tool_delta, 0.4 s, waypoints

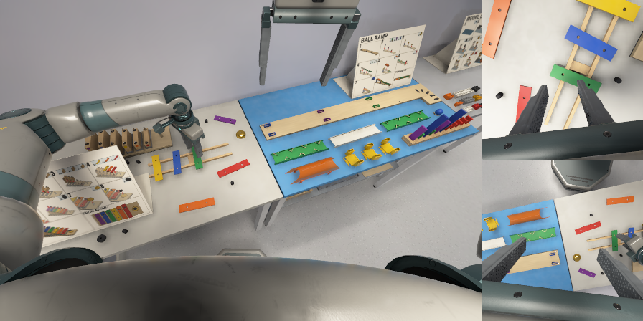R 118 272 384, 0 100 0, -100 0 2, 128. L -189 643 441, -1 100 0, -74 -1 68, 52. Base. Head 1 58. Camera 1540, 0 85 52, 100 0 0

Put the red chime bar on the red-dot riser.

R500499500500500500500 L417380545501499538500 B500500500
